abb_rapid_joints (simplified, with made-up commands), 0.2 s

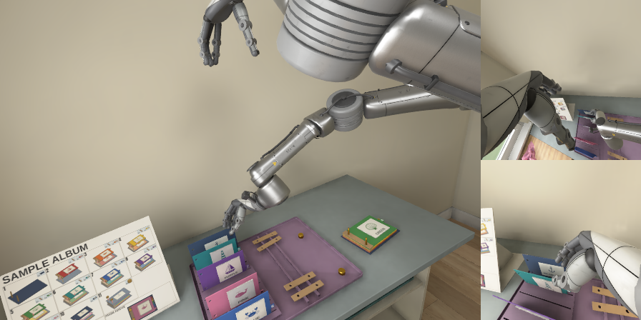R joints 90 12 -105 51 -130 43 -38, 825 88 161, 39 50 -77, 79 -62 0, 27, tips 15 29 134, 25 72 135, 7 72 136, -11 73 132. L joints 113 43 -58 80 80 -101 59, 691 76 706, 0 0 -100, -100 0 0, 104, tips 9 10 133, 25 -112 135, 6 -113 135, -11 -113 131. Torso joints 811. Base. Camera 379 609 690, 51 -77 -38, -86 -48 -18
T_ROB_R: MoveAbsJ [90.0,12.4,-104.9,50.6,-130.5,43.0,-38.3], v10, fine, tool0;
T_ROB_R: g_MoveTo 27.0;
T_ROB_R: Set_thumb [15.0,28.8,133.8];
T_ROB_R: Set_index [25.2,71.9,135.4];
T_ROB_R: Set_middle [6.7,72.0,135.6];
T_ROB_R: Set_ring [-11.5,73.1,131.6];
T_ROB_L: MoveAbsJ [113.0,43.1,-58.2,79.7,80.2,-101.1,59.4], v10, fine, tool0;
T_ROB_L: g_MoveTo 103.7;
T_ROB_L: Set_thumb [8.8,9.9,133.1];
T_ROB_L: Set_index [24.9,-112.4,134.9];
T_ROB_L: Set_middle [6.5,-112.6,135.3];
T_ROB_L: Set_ring [-11.3,-113.2,131.3];
Set_torso [810.7];
Set_base [0.0,0.0,0.0];

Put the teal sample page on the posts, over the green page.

T_ROB_R: MoveAbsJ [89.5,12.2,-105.1,50.3,-131.5,42.7,-37.3], v20, fine, tool0;
T_ROB_R: g_MoveTo 27.1;
T_ROB_R: Set_thumb [15.2,28.9,133.8];
T_ROB_R: Set_middle [6.7,71.7,135.6];
T_ROB_R: Set_ring [-11.5,73.3,131.6];
